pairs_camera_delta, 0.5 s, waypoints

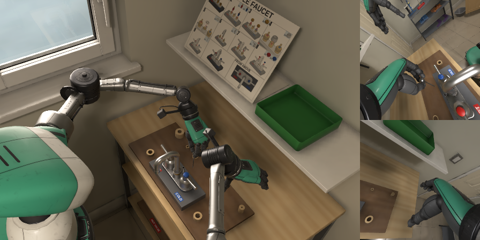R 185 193 1074, -2 68 73, 95 -21 23, 96, tips 15 -12 123, 21 106 124, 4 106 125, -13 107 122, -28 104 102. L 54 115 1296, -2 70 71, -56 -60 57, 7, tips 15 -35 124, 24 -59 126, 6 -56 125, -10 -42 59, -22 -40 54. Base. Camera 1237, 2 -69 -73

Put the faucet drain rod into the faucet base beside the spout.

R: position x=+0 y=+0 z=+0 | L: position x=-38 y=-7 z=+29 rotation rx=-0.4 ry=+0.8 rz=+1.5 grip=-7 thumb thumb_x=+1 thumb_y=-7 thumb_z=-2 index index_x=-1 index_y=+4 index_z=-1 middle middle_x=+1 middle_y=+1 middle_z=-1 ring ring_x=+0 ring_y=+0 ring_z=+0 little little_x=+0 little_y=+0 little_z=+1 | base forward=+0 left=+0 turn_left=+0.0
